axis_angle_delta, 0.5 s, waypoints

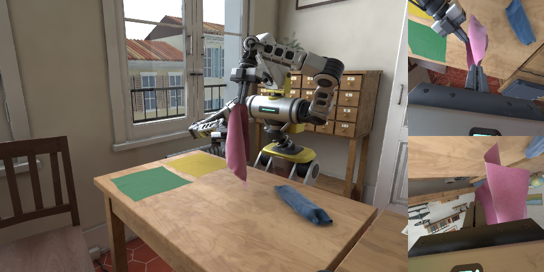R 486 56 902, 65 70 -30, -73 68 0, 2. L 454 103 1105, 27 1 -96, -5 100 0, 2. Base. Camera 1203 718 1210, -65 -72 -24, -74 67 -1

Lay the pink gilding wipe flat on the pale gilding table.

right position: 1.1 -4.0 1.9; rotation: -0.66 0.50 0.57 13.8; gripper: 0.0
left position: 1.1 1.1 -0.6; rotation: -0.01 -0.06 -1.00 18.8; gripper: 0.6
base: 0.0 0.0 0.0
